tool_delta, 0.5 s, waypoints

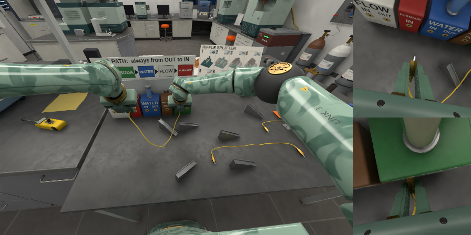R 13 436 493, -2 91 41, 100 -2 9, 11. L -199 333 374, -4 90 43, 100 0 10, 11. Base. Camera 496, 0 71 70, 100 0 0

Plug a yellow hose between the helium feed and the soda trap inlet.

R502500501500501500489 L502500503500500500489 B501500500
